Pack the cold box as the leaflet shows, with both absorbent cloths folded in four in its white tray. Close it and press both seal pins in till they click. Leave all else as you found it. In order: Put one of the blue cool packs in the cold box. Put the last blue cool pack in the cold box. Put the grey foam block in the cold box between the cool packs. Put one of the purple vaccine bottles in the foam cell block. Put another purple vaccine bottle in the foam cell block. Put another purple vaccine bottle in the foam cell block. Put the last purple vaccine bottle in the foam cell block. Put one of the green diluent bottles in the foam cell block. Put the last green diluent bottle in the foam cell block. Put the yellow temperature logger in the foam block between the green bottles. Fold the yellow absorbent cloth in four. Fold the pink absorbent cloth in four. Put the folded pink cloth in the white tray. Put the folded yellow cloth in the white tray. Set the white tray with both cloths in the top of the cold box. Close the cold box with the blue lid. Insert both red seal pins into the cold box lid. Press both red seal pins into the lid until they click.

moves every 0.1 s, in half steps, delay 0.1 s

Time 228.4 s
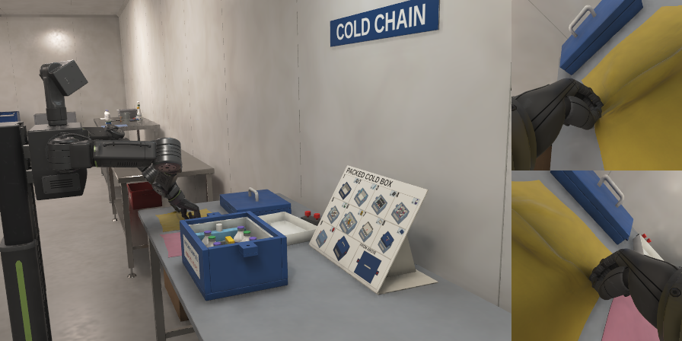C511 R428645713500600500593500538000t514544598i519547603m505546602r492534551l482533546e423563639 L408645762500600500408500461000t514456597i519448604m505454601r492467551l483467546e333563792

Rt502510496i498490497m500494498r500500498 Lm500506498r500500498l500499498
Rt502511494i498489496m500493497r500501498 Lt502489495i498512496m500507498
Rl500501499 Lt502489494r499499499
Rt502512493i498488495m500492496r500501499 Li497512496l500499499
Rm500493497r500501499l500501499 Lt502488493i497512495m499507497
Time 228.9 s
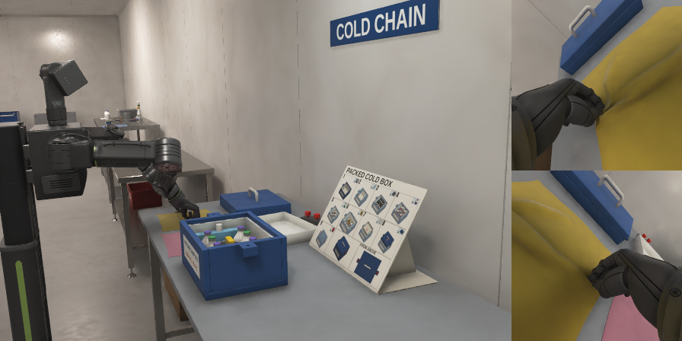C511 R428645713500600500593500538000t514544599i520546604m505544602r492534548l482534544e423563639 L408644762500600500408500461000t514455599i520451604m505456602r492466548l482466544e333563792

Rt502513493 Li497513495r500499499
Rm499493497 Lt502487493
Rr499501499 Lr500499499
Ri496489495 Lm500507497r500499499
Rt501514492m499492496 Lt502486492
Rt498492505i499498501m500499503r500498508l501498507 Li498513494r500499499
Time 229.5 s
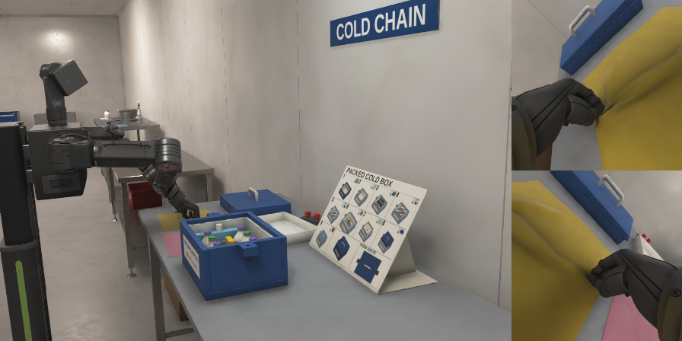C511 R428645713500600500593500538000t515544599i521546604m506543602r491536547l482535543e423563639 L408644762500600500408500461000t514455599i519452605m504458602r492465547l482465543e333563792

Ri500498501 Li498514494m500507496
Rt498494504i500497500m499498502
Rt498498502i499494499m499495500 Li498512495
Rt498499502i499494499l500500501 Lt499508505i501501501m501499503r500502509l500502507
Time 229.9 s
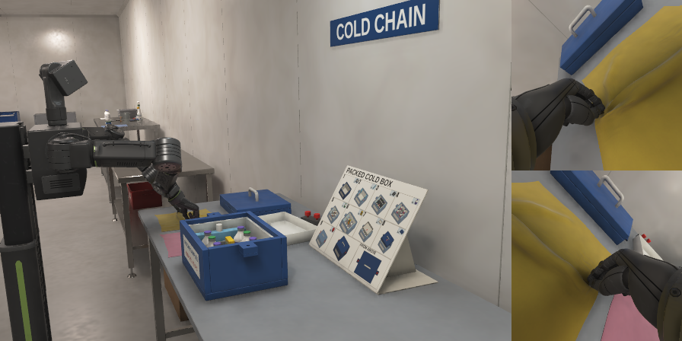C511 R428644713500600500593500538000t514540603i521545606m505541605r491534555l482533550e423563639 L408645762500600500408500461000t513454599i519454604m504458602r492464547l482465543e333563792

Rt499501501i499494499m500497500 Li500502501
Rt499502500i499494498m500499499 Li500503501m501500503
Rt500513495i497490496m499493496r500500499l500500499 Lt499503503i500505500m501502501
Rt501524489i495485494m498488493r500500497l500500498 Li500506499m501503501
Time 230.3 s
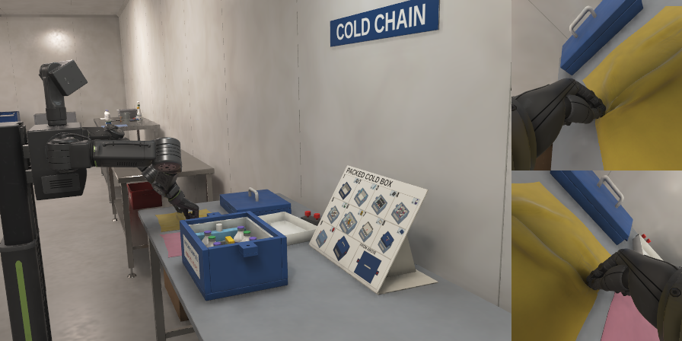C511 R428644713500600500593500538000t514539605i522544606m505539605r491534555l482533550e423563639 L408644762500600500408500461000t513458603i520454606m505459605r492466555l482467549e333563792

Rt503530484i493483492m497485491l501500498 Li499507498
Rm498486491l501500498 Lt500494498i497509497m499505498r500500499
Rt503529484i497480491r500500498l501501498 Lt501482491i495514494m498510494r500500498l501499498
Rm498491494r500500498 Lt503472484i493518491m497514490
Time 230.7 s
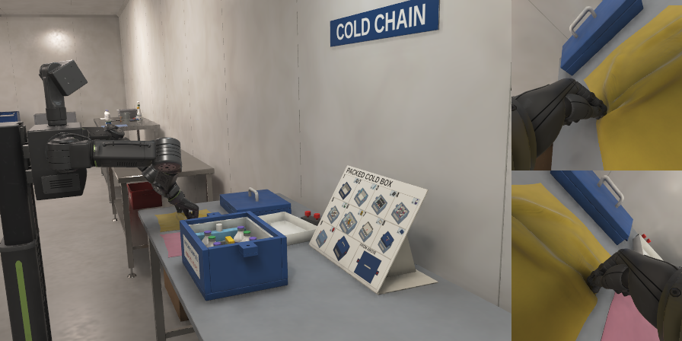C511 R428644713500600500593500538000t513545603i521543606m504532602r491534552l483533548e423563639 L408644762500600500408500461000t514458604i522456606m505461605r492466555l482467550e333563792

Ri494485492r500500498l500500498 Li493517492r500500497
Ri494486493r500500498l500500498 Lt503476486m498510494l500500498
Ri494486493r500500498 Lm499508496r500500498l500500498
Rr500501498l500500498 Lm499507496r500500498
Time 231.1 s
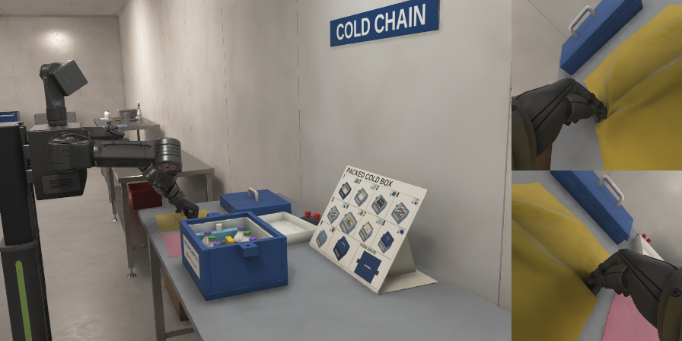C511 R428644713500600500593500538000t513547602i521540605m504532602r492534550l482533545e423563639 L408644762500600500408500461000t513453602i521460605m504467601r492466552l482466547e333563792

Rt503522487r500501498l500501498 Li494514493r500500498l500500498
Lr500500498
Rr500501499 Lm499507495r500500498l500500498
Rr500501499l500501499 L498498498r500500498
R500494498 L498494498r500499498l500499498
Rr500501499 L498492498l500499499
R498494498
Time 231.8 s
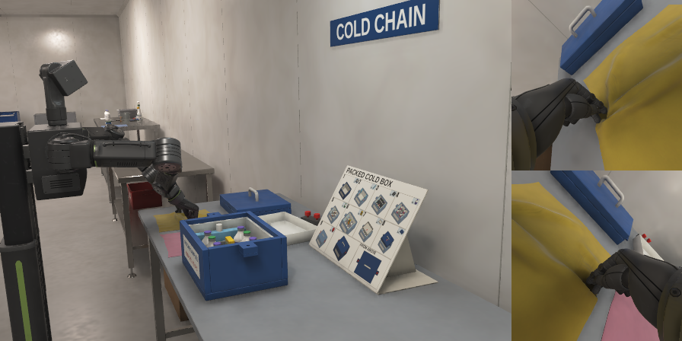C511 R428644713500600500593500538000t513547602i521541605m504532602r492535547l482535543e423563639 L408644762500600500408500461000t513452602i521460605m504468601r492466548l482466544e333563792

Lr499499499
hold
hold
Lr500499499l500499500
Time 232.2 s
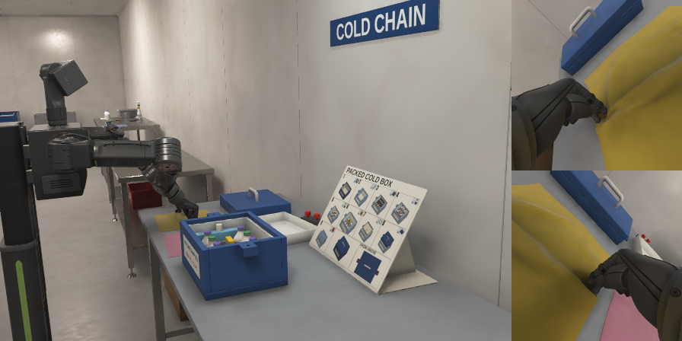C511 R428644713500600500593500538000t513547602i521541605m504532602r492536547l482535543e423563639 L408644762500600500408500461000t513452602i521460605m504468601r491464547l482465543e332563792

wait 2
Lt500508503i499500500m501493504r500499500
Lt499511503i499498499m501490503r500501504l501502503
Lt499510503i500498499m500491503r500502506l501502504
Lt498508502r500502506l501502505
Lr500501504l500501504
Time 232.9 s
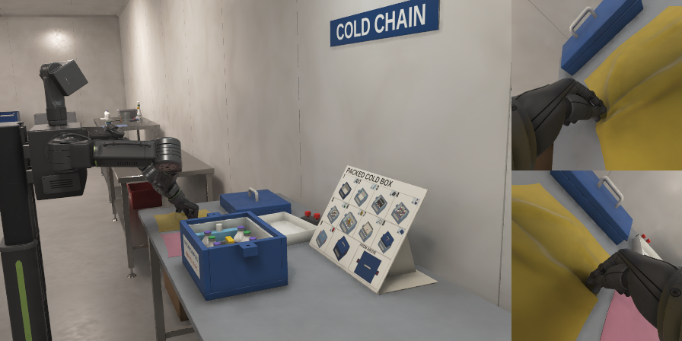C511 R428644713500600500593500538000t513547602i521541605m504532602r492536547l482535543e423563639 L408644762500600500408500461000t513455603i521458604m504465601r492466551l482466546e332563792

Lr500500503
Lt498508502
Lt498505501i500502500m499495503r500499500
Lr500500498l500500499
Li500501500l501500498
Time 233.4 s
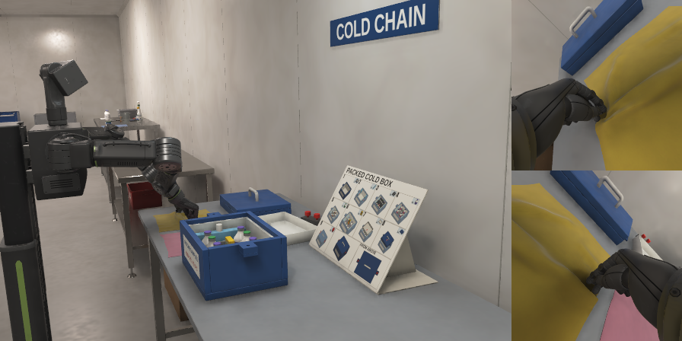C511 R428644713500600500593500538000t513547602i521541605m504532602r492536547l482535543e423563639 L408644762500600500408500461000t513455602i521458604m504465601r492466555l482467549e332563792

Lr500500498
Lt498505501r500500498l500499498
R498494498t503521488i494486494m499495496 L498494498m500494503
R498482498t501507495i497495497m501505500r500499501l501499502 L498480498t498512503i501495501m500489504r500500501l500500501
R498468498t500485502i499509500m502520504r500498506l501499504 L498466498t498522504i501487502m500481505
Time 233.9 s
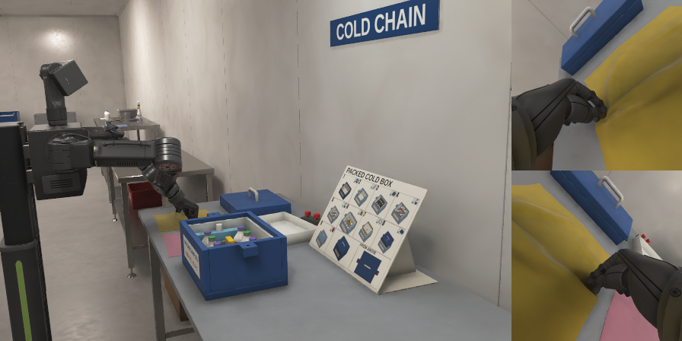C511 R428643713500600500593500538000t513546602i521541605m504533601r492536547l482535543e423562639 L408643762500600500408500461000t513455601i522458604m504464601r492466552l482466547e332562792

R498458498t499472502i499519500m502524504r500498505l501498506 L498458498t498527503i500482501m500479504r500499503l500500502
R499458496t499473503m501524505l500499505 L498460498t498525503m500482503r500500502
R499472496t499473504i500515501m501522506r500500502 L498472498i499491499m501489500l500500501
R500484498m500511501r500500502 Li499496500l500500501
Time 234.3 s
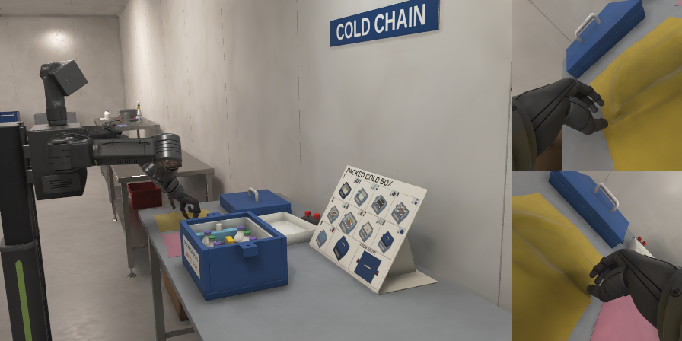C511 R428637713500600500593500538018t513525604i520557605m506554605r492534552l482533548e424560638 L408637762500600500408500461024t511480605i522442605m504444605r492465554l482467549e330560793

Rl500500501 Li499498500r500501501
Rr500500502 Lt501500500
Lt501500500i499500500
Rr500500502 Ll501501501
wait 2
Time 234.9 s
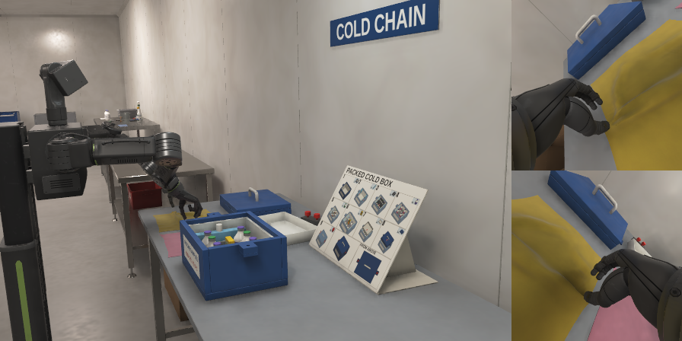C511 R428636713500600500593500538030t513518604i520560605m506561605r492534555l482533550e424559637 L408636762500600500408500461030t513482605i520439605m505440605r492467555l482467550e330560793

L501498496
hold
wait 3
Lt500502500i500498500m500499500
Lt500509501i500490502m500494501r500501505l500500502
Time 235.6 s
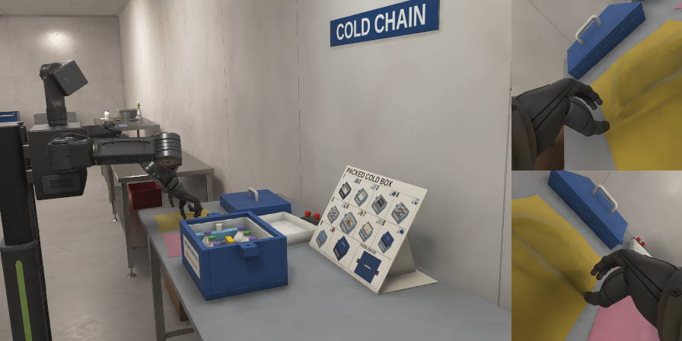C511 R428636713500600500593500538030t512518604i520560605m506561605r492534556l482533550e424559637 L408636762500600500408500461030t513482605i520439605m505440605r492467555l482468550e330560793

Lt500519501i499483502m500484502r499496527l501502514
Lt500524499i498476499m499476501r497471545l498487535
Lt500521497m498477499r497452541l494458538
Li498489497r498447521l493447522
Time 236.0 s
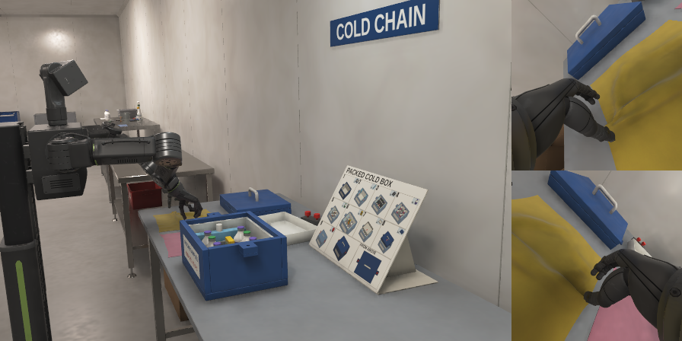C511 R428636713500600500593500538030t512518604i520560605m506561605r492534556l482533550e424559637 L408636762500600500408500461070t512502605i519418606m504421607r490456592l482466575e330560793

Lm499493499r501471505l495459503
Lr501485498l500481495
Lr500494498l501493497
Ri500501500 Ll500495497
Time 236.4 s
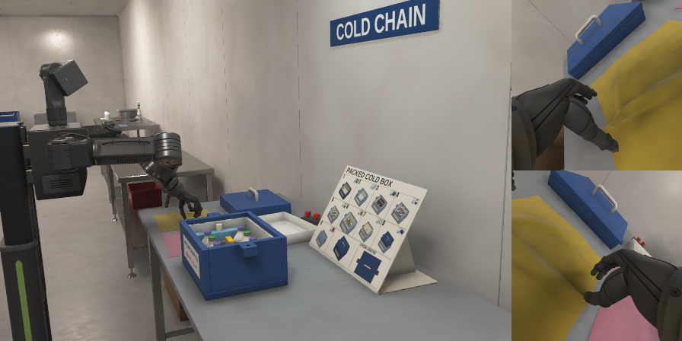C511 R428636713500600500593500538030t512518604i520560605m506561605r492534556l482533550e424559637 L408636762500600500408500461080t512511603i517413605m503410605r490413603l477416588e330560793

Rt500496501i500506501m499503501r500499501
Rt500486502i499515502m499511502r500499514l501498508 Lr500499500
Rt500477500i498521500m499521501r498515538l500503527
Rt500476498i497520498m498524500r497542545l497526540
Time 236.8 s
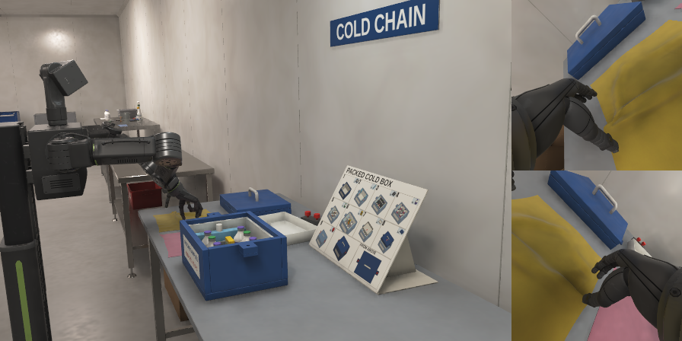C511 R428636713500600500593500538046t512510606i520570607m505567606r492532563l483531554e424559637 L408636762500600500408500461080t512511603i517413605m503410605r489410602l477415587e330560793

Ri498515497m498519498r498553532l493551530
Rr500544511l493548512
Rm500504499r501519500l498532496
Rr500509498l500513495
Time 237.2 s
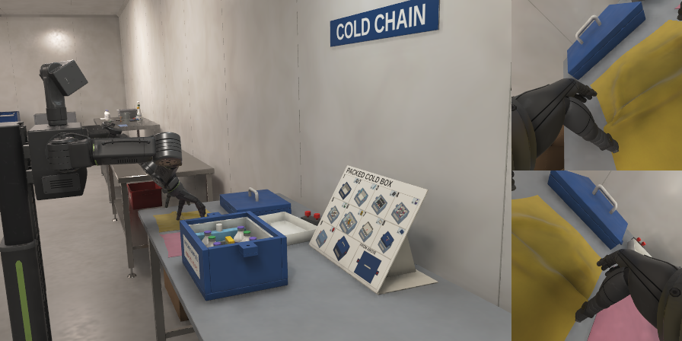C511 R428636713500600500593500538080t512490603i518589604m503589605r490584604l476579590e424559637 L408636762500600500408500461080t512511603i517413605m503410605r489410602l477415587e330560793

hold
Rl500503498
hold
hold
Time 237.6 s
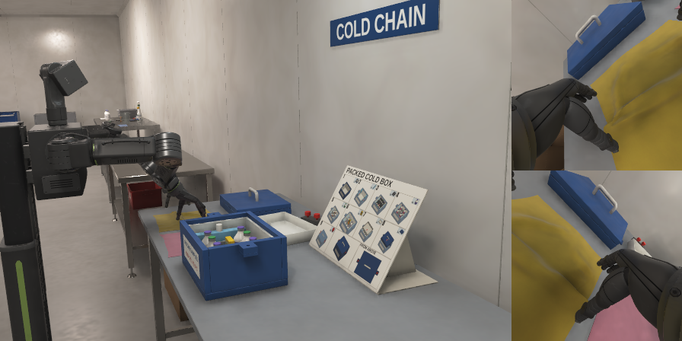C511 R428636713500600500593500538080t512490603i518589604m504590605r490590602l476587586e424559637 L408636762500600500408500461080t512511603i517413605m503410605r489410602l477414587e330560793

Rl500502499
hold
hold
hold
hold
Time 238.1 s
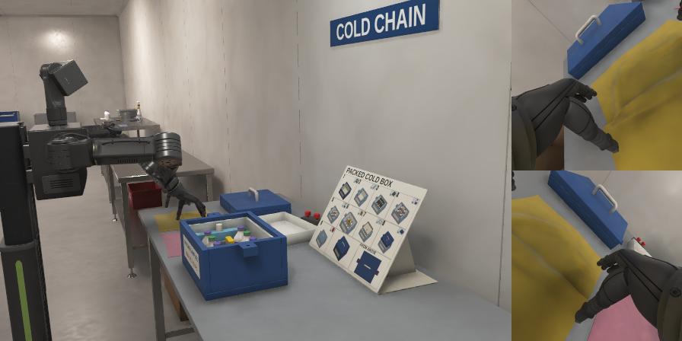C511 R428636713500600500593500538080t512490603i518589604m504590605r490590602l476588586e424559637 L408636762500600500408500461080t512511603i517413605m503410605r489410602l477413586e330560793

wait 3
R496502497t500501500i500498500m500498500r500498500l500499501 L499500496t500494502i500502501m500502500r500502500l500502501
R494504499500502500500t500504501i500495501m500495500r500495500l500497502 L499504494500502500500t500493502i500505501m500505500r500505500l500504502
R490510500t500505501i500494501m500495500r500495500 L498508491r500505500
R488512500500504500500t500505501m500495500r500496500l500497502 L498512489500504500500m500505500r500505500
R486514499t500510502i500495501m500499501 L498514489500504500500t500496501m501500500
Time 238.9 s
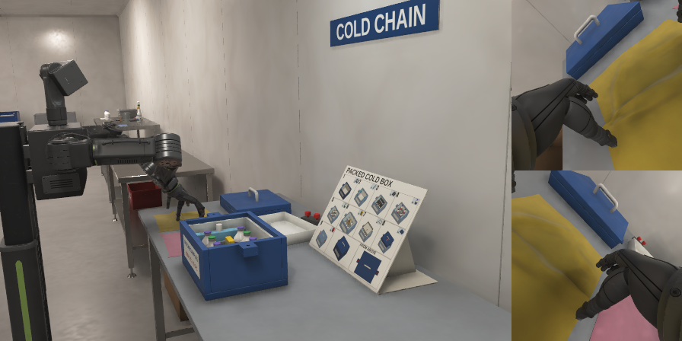C511 R427637713500600500593500537078t512494604i518584605m504585605r490585602l476585587e424559638 L408637761500600500408500462076t512505605i517418606m503414605r489415602l477419589e330560793

R486516499500504500500t500502500i500499500m500498500 L498516487500506500500t500487501i500505501m500502500
R486516501500504500500r500499500l500499501e495512517 L498516487500506500500t500497500i501500500m500501500
R486516501e495510515 L498516487500506500500t500490501i500505501m500504500
R486514501502504498500e495510513 L498514489t500508499i500497499m500501500
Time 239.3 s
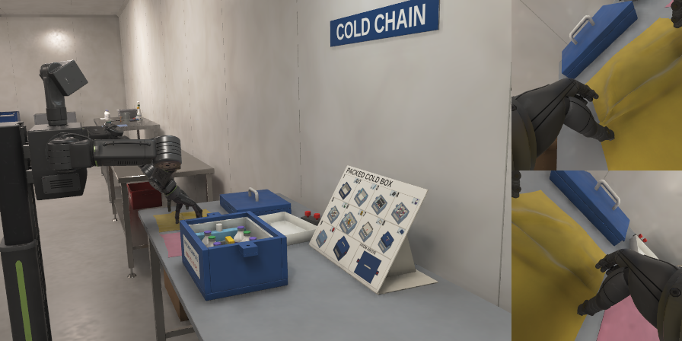C511 R425640713500600500594500535072t512497605i518582605m504583605r490583602l476583588e423561640 L408640760500600500406500465066t512497606i518420606m503416605r489417602l477419589e331561792

R488514500t500499500 L498514489500504500500
R490514498 L498514491
R494512499500502500500 L499512494
R496510497 L498510498
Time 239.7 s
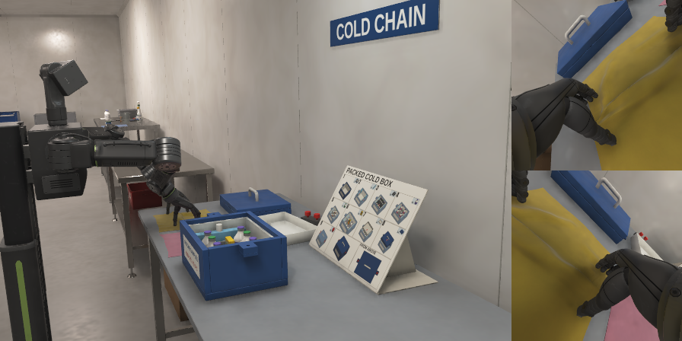C511 R423643714500600500594500533074t512496604i518582605m504583605r490583602l476582589e423564642 L408643758500600500406500467073t512504605i518417605m503417605r489417602l477419589e333563792

R498510498 L500508498
R498508498 L498508498
R498506498
hold
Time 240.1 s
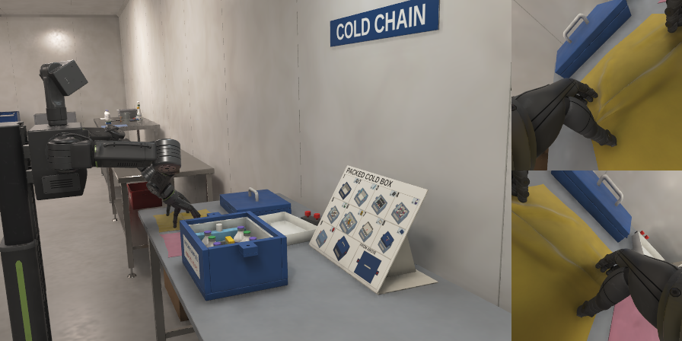C511 R423644714500600500594500533074t512496604i518582605m504583605r490583602l476582589e422565642 L408644758500600500406500467074t512504605i518417605m503417605r489417602l477419589e333564792

L498502498
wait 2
Rt500503500i500498500m500498500r500495500l500497501 Lr500504500l500501501
Rt500509502i500495501m500497501r500493500l500496502 Lt500494501i500503501m500502500r500506500l500503501
Rt501515501i500492501m500495500 Lt500487501i500507501m500504500
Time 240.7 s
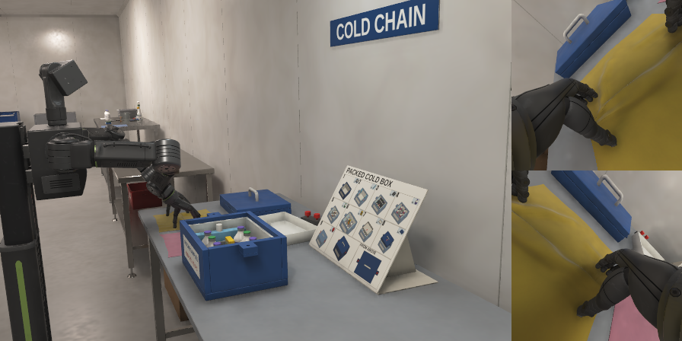C511 R423645714500600500594500533072t512497604i518581605m504583605r490581602l477579590e422565642 L408644758500600500406500467074t512504605i518417605m503417605r489419602l477419589e333564792

Rt501517501i500492501m500494501 Lt501484501i500508501m500505500
Rm500496500 Li500507501
Rt501508500i500496500m500497500r500497500l500498501 Lt501489500i500506500m500504500r500503500l500502501
Rt500503500m500497500r500496500l500496501 Lt500495499i500503499m500503500r500504500l500503501
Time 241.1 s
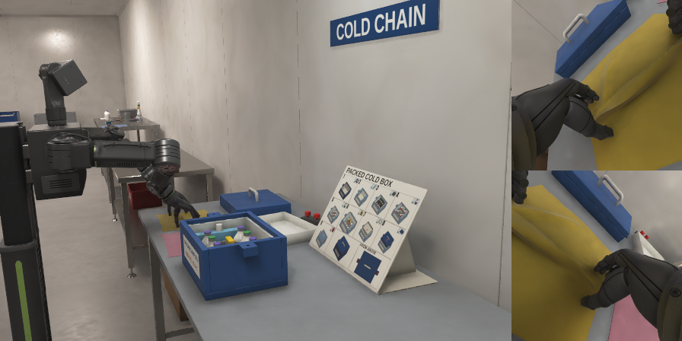C511 R423644714500600500594500533053t513510606i517574606m504577605r490576602l476578591e422565642 L408644758500600500406500467056t513492606i517425607m503422605r489423602l477422590e333564792

Rt500499499i500499499r500496500 Lt500500499i500501499r500504500
Rt500498499i500501499m500499500 Lt500499499i500502499m500504500r500505500l500505501
Rt500496500i500503500m500501500r500502500l500502499 Li500504499m500505500r500507500l500507500
Rt500493500i500505500m500503500r500505500l500504499 Lt500499500i500503500
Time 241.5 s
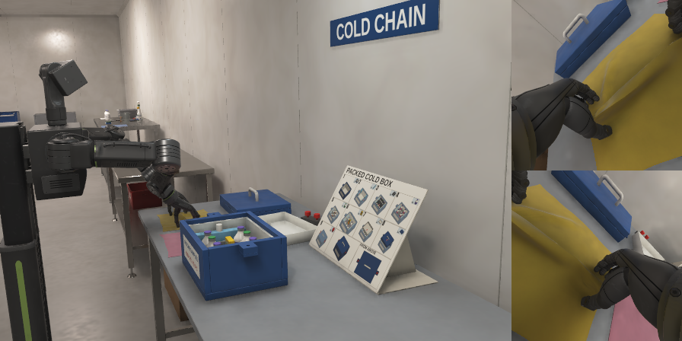C511 R423644714500600500594500533052t513509605i518573605m504575605r490572602l477574592e422565642 L408644758500600500406500467051t513490605i517428606m503425605r489428602l477426592e333564792

Rt500492500i500505500r500506500l501504499 Li500503500m500504500r500506500l500505500
Rt500492499m500503500 Lm500504500r500504500l500503500
Rt500494499l500502499
Rt500499500i500499500m500499500r500496500l500498501 Lt500501500m500501501r500501500l500501500
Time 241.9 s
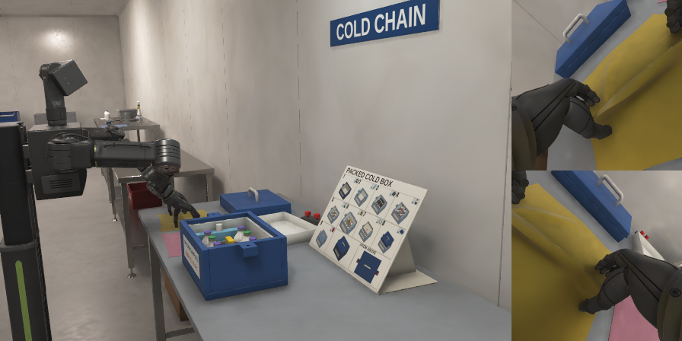C511 R423644714500600500594500533063t512501605i518578606m504577605r490578602l477578591e422565642 L408644758500600500406500467046t513489605i517431605m503430605r489435602l477433592e333564792

Rt501508500i500496500m500497500r500494500l500496501 Lt500503500i500497500m500498501r500495500l500495501
Rt501515500i500493500m500496500 Lt500507500i500494500m500495501r500490500l500493500
Rt501517500i500493500m500495500r500497500l500498500 Lt500507500i500494500m500494500r500489500l501492500
Ri500493500m500494500r500496500l500497500 Lt500507500i500496500m500493500r500493500
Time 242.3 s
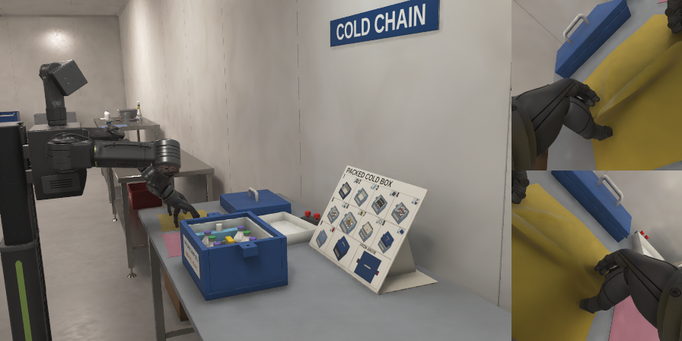C511 R423644714500600500594500533050t513510605i518572606m504574605r490573602l477574592e422565642 L408644758500600500406500467054t512494605i517426605m503429605r489427602l477427592e333564792

Ri500494500m500494500r500493500l500494500 Lt500503500m500494500
Rt500503499i500497500r500495500l500495500 Lt500499500i500501500m500499501r500503500l500501500
Rt500497500i500501500m500500501r499500500l499500500 Lt500492500i500504500m500503500r500507500l499505500
Rt500491500i500504500m500504500r500505500l500506500 Lt501486499i500507500m500505500
